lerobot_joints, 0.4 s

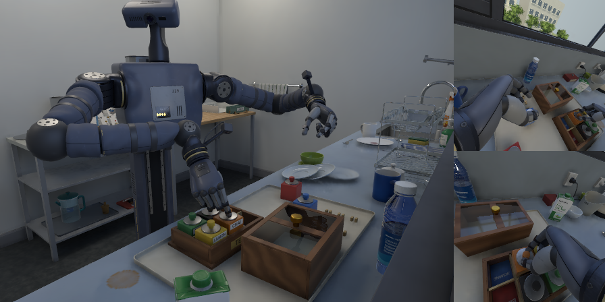R joints 73 31 -88 114 31 -82 118, 542 -35 96, 16 35 -92, 91 -41 0, 6, tips 16 30 124, 16 58 125, 7 45 63, -10 43 56, -22 42 51. L joints -8 74 16 118 95 -43 49, 499 302 246, 17 -80 -58, -98 -21 0, 18, tips 15 -24 125, 15 -70 126, 6 -43 74, -10 -40 66, -21 -39 60. Torso joints 665. Base. Camera 1123 -412 431, -81 53 -26, 54 84 0
{"right_j1.pos": 73.0, "right_j2.pos": 31.1, "right_j3.pos": -88.5, "right_j4.pos": 113.7, "right_j5.pos": 31.4, "right_j6.pos": -82.3, "right_j7.pos": 117.9, "right_grip.pos": 6, "right_thumb_x.pos": 15.9, "right_thumb_y.pos": 30.4, "right_thumb_z.pos": 124.2, "right_index_x.pos": 15.9, "right_index_y.pos": 58.0, "right_index_z.pos": 125.4, "right_middle_x.pos": 6.9, "right_middle_y.pos": 44.6, "right_middle_z.pos": 63.2, "right_ring_x.pos": -10.1, "right_ring_y.pos": 43.1, "right_ring_z.pos": 55.6, "right_little_x.pos": -21.7, "right_little_y.pos": 41.5, "right_little_z.pos": 51.2, "left_j1.pos": -8.3, "left_j2.pos": 74.0, "left_j3.pos": 16.0, "left_j4.pos": 117.7, "left_j5.pos": 95.2, "left_j6.pos": -42.9, "left_j7.pos": 49.3, "left_grip.pos": 19, "left_thumb_x.pos": 15.2, "left_thumb_y.pos": -23.6, "left_thumb_z.pos": 124.8, "left_index_x.pos": 15.2, "left_index_y.pos": -69.8, "left_index_z.pos": 125.6, "left_middle_x.pos": 6.4, "left_middle_y.pos": -43.3, "left_middle_z.pos": 74.4, "left_ring_x.pos": -9.8, "left_ring_y.pos": -40.3, "left_ring_z.pos": 65.8, "left_little_x.pos": -21.5, "left_little_y.pos": -38.8, "left_little_z.pos": 59.6, "t1.pos": 664.6, "forward.pos": 0.0, "left.pos": 0.0, "turn_left.pos": 0.0}

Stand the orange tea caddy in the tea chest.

{"right_j1.pos": 72.3, "right_j2.pos": 31.0, "right_j3.pos": -89.2, "right_j4.pos": 113.1, "right_j5.pos": 30.3, "right_j6.pos": -81.6, "right_j7.pos": 118.3, "right_grip.pos": 0, "right_thumb_x.pos": 18.0, "right_thumb_y.pos": 42.3, "right_thumb_z.pos": 120.9, "right_index_x.pos": 17.8, "right_index_y.pos": 46.9, "right_index_z.pos": 121.1, "right_middle_x.pos": 6.8, "right_middle_y.pos": 44.7, "right_middle_z.pos": 63.2, "right_ring_x.pos": -10.2, "right_ring_y.pos": 43.5, "right_ring_z.pos": 55.3, "right_little_x.pos": -21.1, "right_little_y.pos": 40.9, "right_little_z.pos": 52.0, "left_j1.pos": -8.4, "left_j2.pos": 73.9, "left_j3.pos": 16.0, "left_j4.pos": 117.7, "left_j5.pos": 95.2, "left_j6.pos": -42.9, "left_j7.pos": 49.2, "left_grip.pos": 19, "left_thumb_x.pos": 15.4, "left_thumb_y.pos": -23.6, "left_thumb_z.pos": 124.8, "left_index_x.pos": 15.1, "left_index_y.pos": -69.5, "left_index_z.pos": 125.6, "left_middle_x.pos": 5.7, "left_middle_y.pos": -43.9, "left_middle_z.pos": 74.5, "left_ring_x.pos": -9.8, "left_ring_y.pos": -40.4, "left_ring_z.pos": 65.4, "left_little_x.pos": -20.9, "left_little_y.pos": -38.9, "left_little_z.pos": 59.0, "t1.pos": 665.3, "forward.pos": 0.0, "left.pos": 0.0, "turn_left.pos": 0.0}
